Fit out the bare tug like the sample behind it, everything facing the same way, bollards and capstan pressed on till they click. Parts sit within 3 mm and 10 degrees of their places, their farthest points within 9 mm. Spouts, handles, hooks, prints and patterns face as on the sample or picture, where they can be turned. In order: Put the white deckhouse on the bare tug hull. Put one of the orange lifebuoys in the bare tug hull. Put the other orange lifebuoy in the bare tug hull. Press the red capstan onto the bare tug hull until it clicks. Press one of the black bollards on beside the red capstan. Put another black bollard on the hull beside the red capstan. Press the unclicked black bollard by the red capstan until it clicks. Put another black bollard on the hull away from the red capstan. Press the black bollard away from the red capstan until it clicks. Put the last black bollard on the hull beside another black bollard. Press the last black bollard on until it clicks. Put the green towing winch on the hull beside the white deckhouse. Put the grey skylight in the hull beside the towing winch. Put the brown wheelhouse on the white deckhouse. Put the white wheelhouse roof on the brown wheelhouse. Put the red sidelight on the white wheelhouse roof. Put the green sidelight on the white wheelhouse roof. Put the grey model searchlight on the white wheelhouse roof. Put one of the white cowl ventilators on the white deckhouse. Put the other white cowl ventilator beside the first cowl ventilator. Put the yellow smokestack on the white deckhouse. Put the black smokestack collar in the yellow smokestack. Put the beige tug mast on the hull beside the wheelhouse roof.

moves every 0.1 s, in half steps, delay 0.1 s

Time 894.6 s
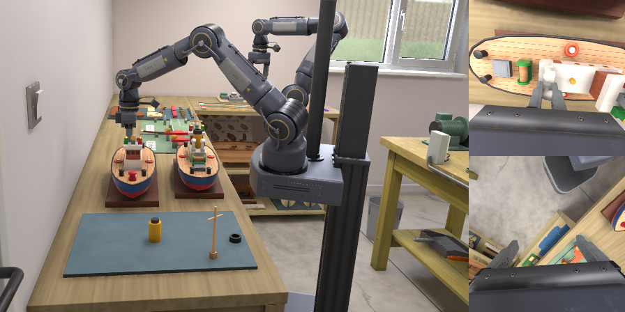C517 R534567749500600500442500419110e603503712 L419614629500600501517501401014e483520602

hold
hold
hold
L501496497
L501482497
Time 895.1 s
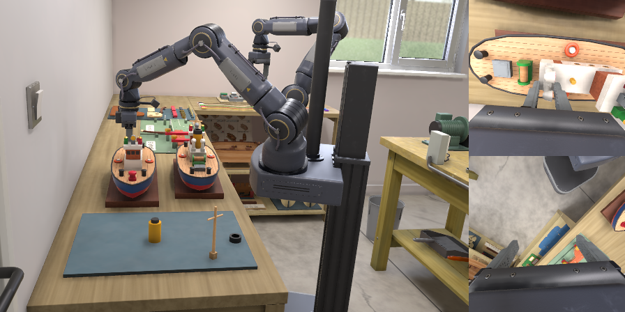C517 R534567749500600500442500419110e603503712 L419614630500600501517501401026e483519602

L501462497
L501436497
L504416492
L513414469
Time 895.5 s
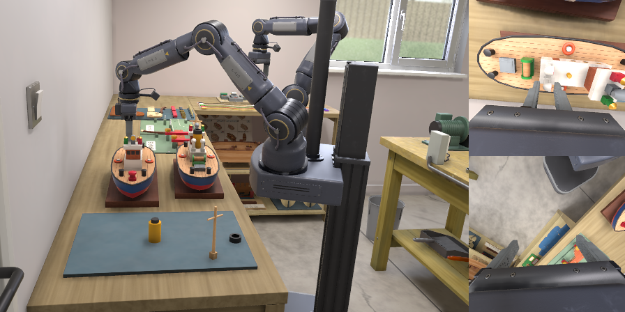C517 R534567749500600500442500419110e603503712 L419605629500600502517502401026e485517601

L523424438500498500522
L533446410
L537466396499496498500
L540482391499496498500
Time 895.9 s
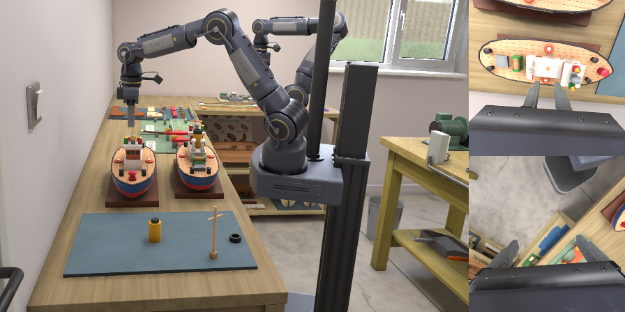C517 R534567749500600500442500419110e603503712 L424591613500600502519502402035e495507590

L541490389498494501500
L542496391498494501500
L541502389498494501500
L540508387499494498500
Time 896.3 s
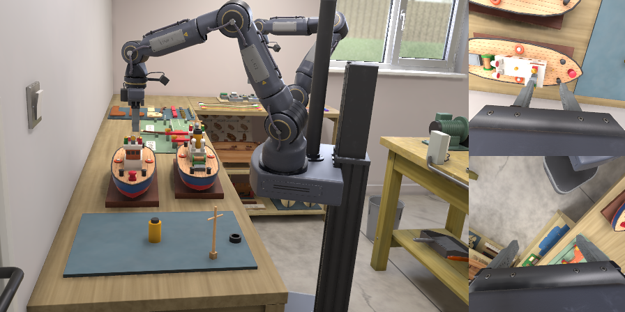C517 R534567749500600500442500419110e603503712 L432590591499600501523501403048e504502578

L541514389499494498500
L540520393499494498500
L540526393498492501500
L540530393
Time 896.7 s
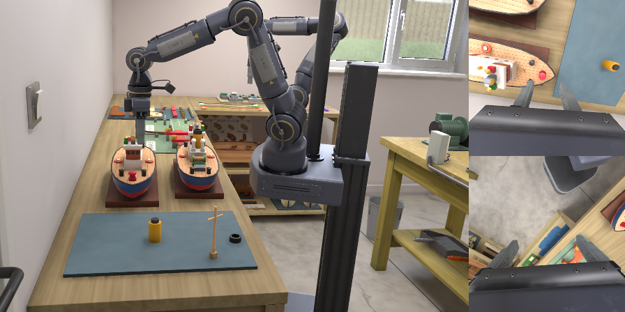C517 R534567749500600500442500419110e603503712 L439593571500600501526500404048e509500572

L539534396500494500500
L537540396500494500500
L538546398500494500500
L538550400498494501500
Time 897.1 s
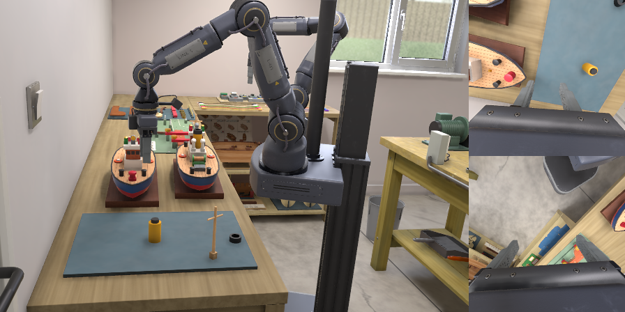C517 R534567748500600500442500419110e603503712 L447602547500600501531501405048e511501564

L539552402
L536556405500496500500
L534558406500496500500
L531558417500496500500
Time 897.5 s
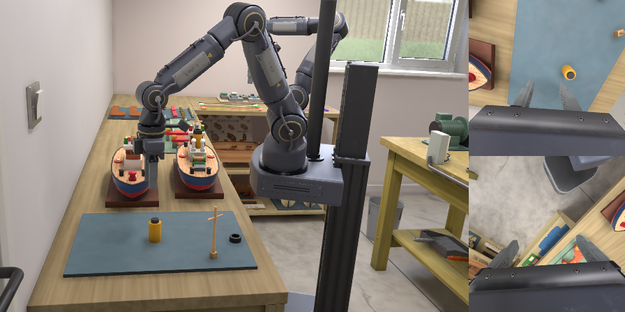C517 R534567748500600500442500419110e603503712 L454614527500600501534501406048e507506557

L527554431
L517546455
L509536476
L503520491
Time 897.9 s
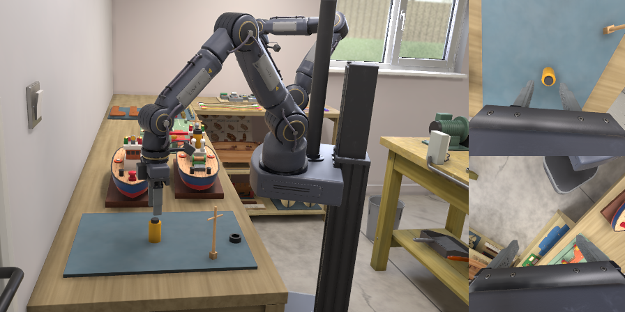C517 R534567748500600500442500419110e603503712 L458623517500600501535501406048e503511552

hold
hold
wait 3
L503498503
hold
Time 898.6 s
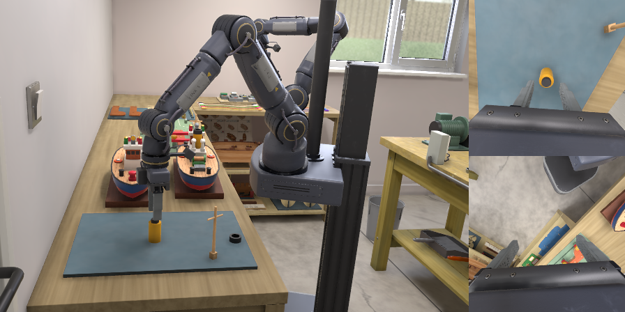C517 R534567748500600500442500419110e603503712 L458625516500600500535500406048e502512551

hold
hold
L500524500
L500548500
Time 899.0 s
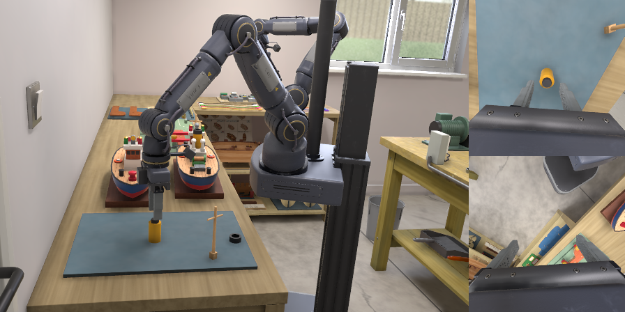C517 R534567748500600500442500419110e603503712 L458625517500600500535500406048e502512552

L500554500
L502538499
L502524499498498501500
L503512501
